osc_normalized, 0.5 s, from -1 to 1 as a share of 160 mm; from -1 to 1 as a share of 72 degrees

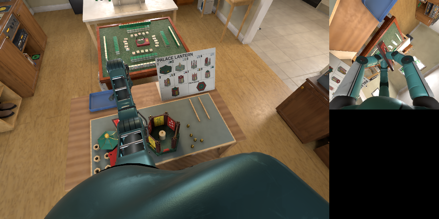R 693 -201 279, 74 -16 -65, 65 -5 76, 1, tips 0 -7 151, 11 6 153, -6 3 151. Base. Head -37 57. Camera 86 -42 893, 43 -33 -84, -60 -80 0

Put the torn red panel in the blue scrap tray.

[0.449, 0.367, 0.119, 0.432, -0.155, -0.322, 0.91, 0.000, 0.000, 0.000, 0.000, 0.000, 0.000, 0.000, 0.000, 0.000, 0.000, 0.000, 0.000, 0.000, 0.000]
